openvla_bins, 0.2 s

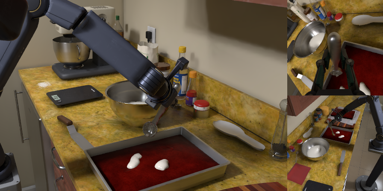R 72 12 951, 24 20 95, 77 56 -31, 26. Camera 563, 1 -93 -37

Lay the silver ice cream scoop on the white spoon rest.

150 129 136 137 141 154 0
